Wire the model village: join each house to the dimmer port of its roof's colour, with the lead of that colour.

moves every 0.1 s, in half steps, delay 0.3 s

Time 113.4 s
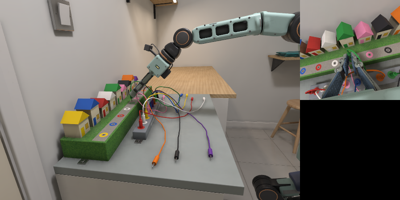C518 R479551427431571514520500598010e612498392

R500508500498500500500
R500512500496500501500
R500516502
R500518502
R500522500
R500530498
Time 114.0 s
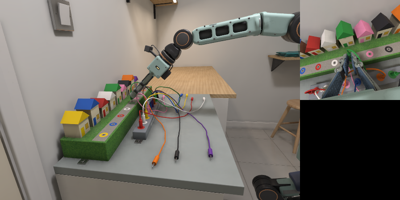C518 R479553427431571513520502598010e612498393

R500538498500500498500
R500544498
R500540500
R500538500
R500526500
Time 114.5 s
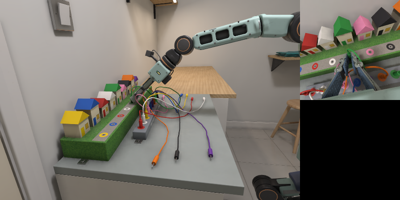C518 R479557427429569514521502598010e612498393

R500512500
R500504500
R498498500
R500496500
hold
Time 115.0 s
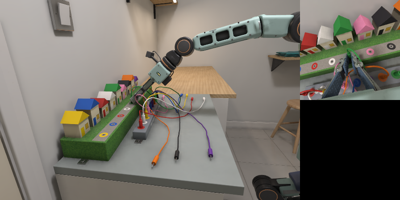C518 R479557427430570513520502598010e612498393

hold
R500496500500500500510
hold
hold
hold
